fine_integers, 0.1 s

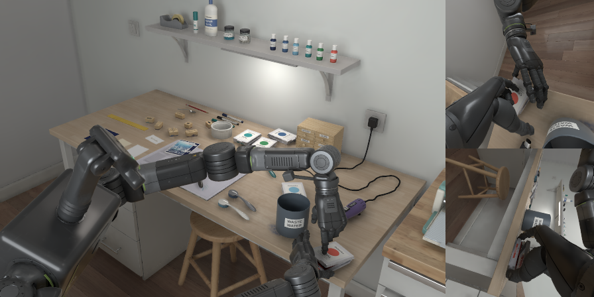R 748 216 15, 60 63 -48, -70 71 7, 88, tips 17 4 125, 23 91 128, 4 123 121, -15 127 112, -35 115 95. L 740 271 64, -8 30 -95, -37 88 31, 58, tips 15 3 125, 15 -97 125, 6 -44 74, -10 -40 66, -22 -39 59. Camera 708 -730 864, -21 85 -48, 97 23 0
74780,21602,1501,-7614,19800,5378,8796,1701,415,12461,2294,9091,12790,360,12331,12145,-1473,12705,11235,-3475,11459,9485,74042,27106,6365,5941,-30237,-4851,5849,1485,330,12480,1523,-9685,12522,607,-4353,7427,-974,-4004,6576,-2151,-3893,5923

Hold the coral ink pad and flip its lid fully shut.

74765,21592,1479,-7616,19799,5384,7264,1861,1375,12492,2246,8244,12872,365,12352,12137,-1466,12725,11224,-3521,11606,9402,73977,26849,5349,5960,-30242,-4852,5833,1490,326,12482,1525,-9777,12540,608,-4354,7437,-982,-4031,6625,-2130,-3894,5928
